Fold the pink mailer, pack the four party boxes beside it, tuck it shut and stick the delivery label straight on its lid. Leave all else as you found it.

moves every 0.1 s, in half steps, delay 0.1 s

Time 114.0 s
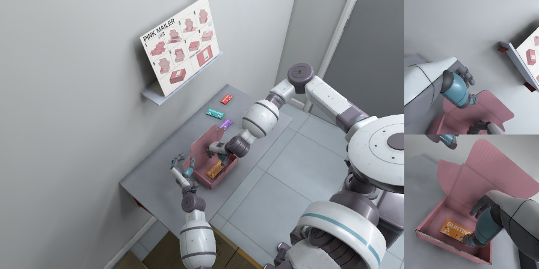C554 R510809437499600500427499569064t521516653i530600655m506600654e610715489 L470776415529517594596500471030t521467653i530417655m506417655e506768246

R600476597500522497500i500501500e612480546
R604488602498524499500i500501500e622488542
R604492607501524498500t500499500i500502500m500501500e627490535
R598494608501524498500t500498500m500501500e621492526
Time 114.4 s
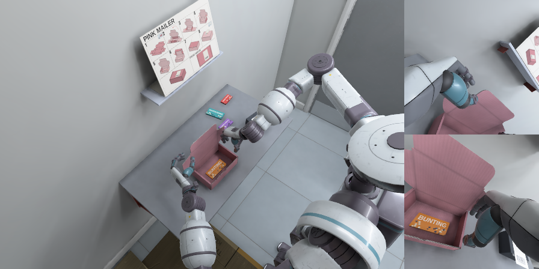C554 R531804457499600500439500579067t521515653i530601655m506602654e633709498 L470776416529518594596500471030t521467653i530417655m506417655e506768246

R575496613500530497500i500502500m500502500e601496517
R545498624500538497500e565498509
R500502629501546498500t500498500i500502500m500502500e512500501
R462508625501550498500e462506495
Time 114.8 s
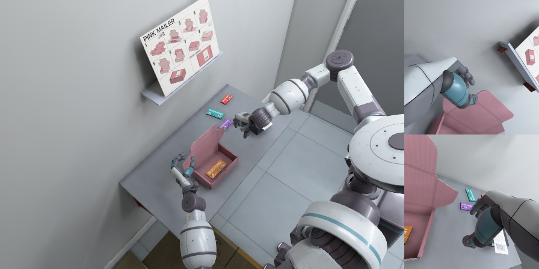C554 R546803482499600499460500592070t521513653i530603655m506603654e655708502 L471776416529518594596501471030t521467653i530417655m506417655e506768246

R433504617501550498500t500498500i500502500m500502500e428506491
R423508610501550498500e410512486
R420508607501550498500t500498500m500502500e402518480
R420502607503548500500i500501500e396518474
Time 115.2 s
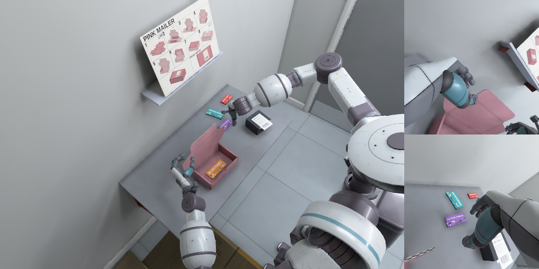C554 R535805505500600499492501600074t521511653i530605655m506605654e643710500 L470777416529518594596500471030t521467653i530417655m506417655e506769246

R424508605503548500500t500498500i500502500e392522466
R426510602503546500500m500501500e388530458
R430504593504542501500t500498500m500502500e393528454
R439508580504536501500t500499500e398532450
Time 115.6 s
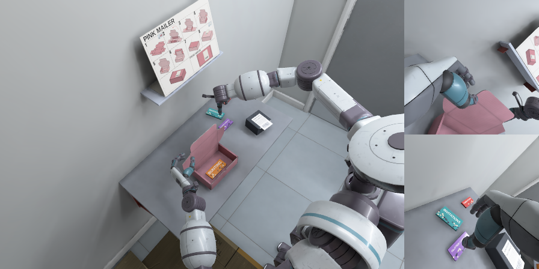C554 R517805531500600498531502595077t521509653i530607655m506607654e621715494 L470776416528518594596501471030t521467653i530417655m506417655e506768246

R447508568503530500500m500501500e401534446
R467500543504520501500
R488500514
hold
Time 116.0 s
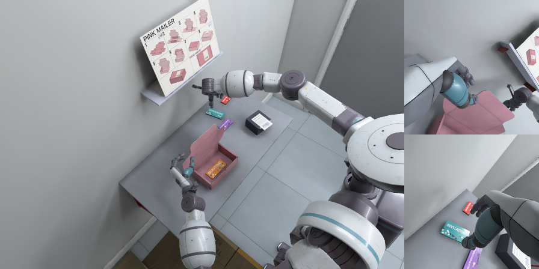C554 R509806543500600499549501587079t521508653i530607655m506608654e602721484 L470776416529518594596500471030t521467653i530417655m506417655e506768246

hold
R495538507500500500500
R490576515
R488596514
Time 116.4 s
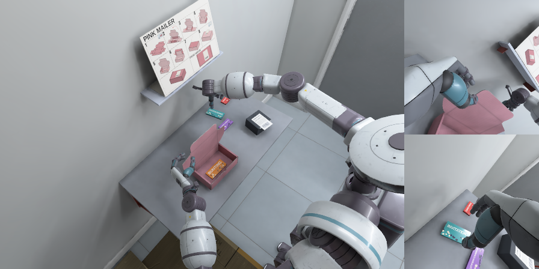C554 R509811544500600499549500587079t521508653i530607655m506608654e600723483 L471776416529518594596501471030t521467653i530417655m506417655e506768246

R489582512
R495572507t500501500i500499500m500499500e471542468
R500566503t500502500m500498500
R502558501502502501500t500503500i499498500m500499500
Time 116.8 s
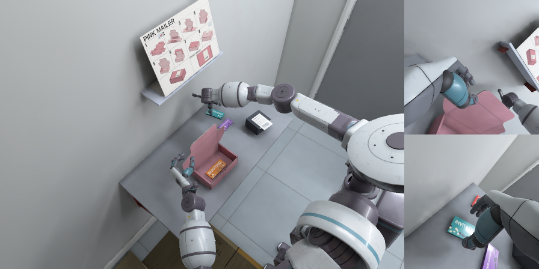C554 R507827546501600499548501587079t521509653i530607655m506608654e593735476 L470776416529518594596500471030t521467653i530417655m506417655e506768246

R501556498t500507500i499496500m500498500
R498536499t500501500i500499500m500499500
R497512500t500498500i500501500
Rt500498500i501497500m500497500
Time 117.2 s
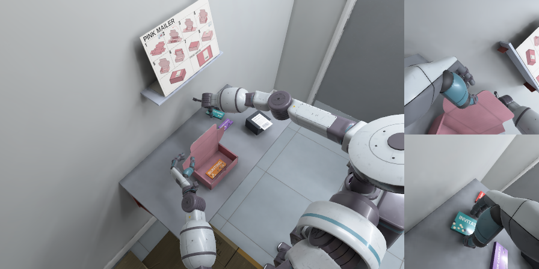C554 R507836546500600500549500587072t521513653i529604655m506606654e589742470 L470776416529518594596500471030t521467653i530417655m506417655e506768246

Ri501495500m500495500
hold
Ri500495500m500495500
Ri500495500m500495500
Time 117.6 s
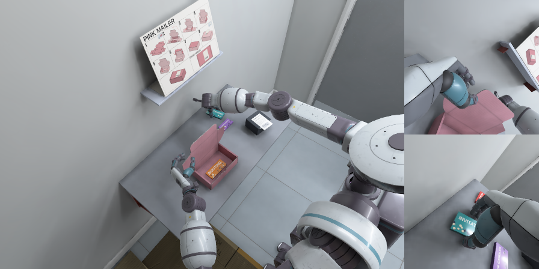C554 R507836546500600501549499587071t521511653i530603654m506602654e589742470 L471776416529518594596500471030t521467653i530417655m506417655e506768246

Ri500495500
Rm500496500
Rm500496500
Rm500496500
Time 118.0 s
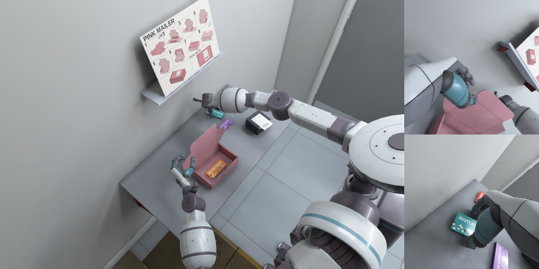C554 R507836546500600501549499587069t521511653i529602654m506598654e589742470 L471776415529518594596500471030t521467653i530417655m506417655e506768246

Rm500496500
Ri500499500m500496500
Rm500496500
Rm500496500
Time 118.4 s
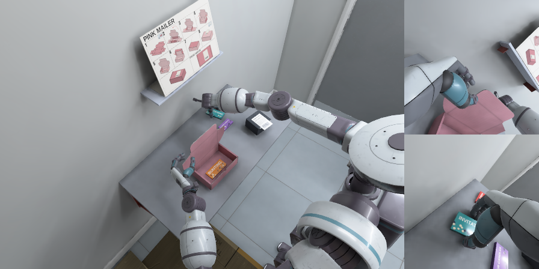C554 R507836546500600501549499587066t521511653i529603654m506592654e589742470 L471776415529518594596500471030t521467653i530417655m506417655e506768246

Ri501499500m500496500
Rm500496500
Rt501502500m500501500
Rt501507500i500496500m500501500
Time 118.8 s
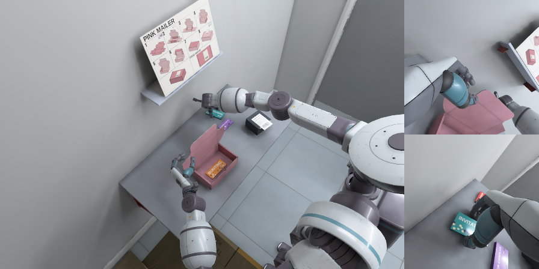C554 R507836546500600501549499587064t521511653i529603654m506588654e589742470 L471776415529518594596500471030t521467653i530417655m506417655e506768246

Rt501513499i500492500m500499499
Rt501516499i500489500m500496499
Rt500513499m500494499
Rt499512499i500490499m500489498
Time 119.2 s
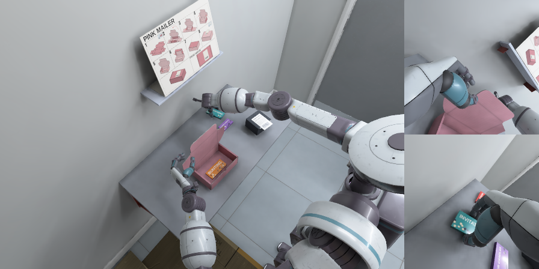C554 R507836546500600501549499587057t522518653i529599654m506591654e589742470 L471776415529518594596500471030t521467653i530417655m506417655e506768246

Rt499512499m501488498
Rt499513499i500496500m501490499
Rt499514499m501490499
hold
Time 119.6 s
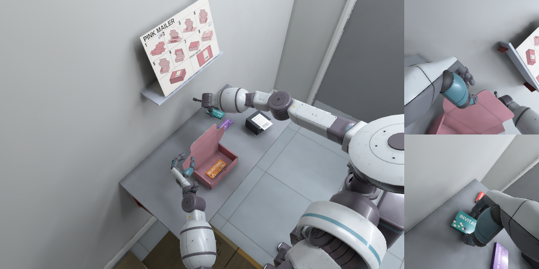C554 R507836546500600501549499587053t522518653i529592654m506591654e589742470 L471776416529518594596500471030t521467653i530417655m506417655e506768246

R500480497
R500426497
R506376495499496502500t498513498m500485496e555408565
R517358480499490502500e569394568
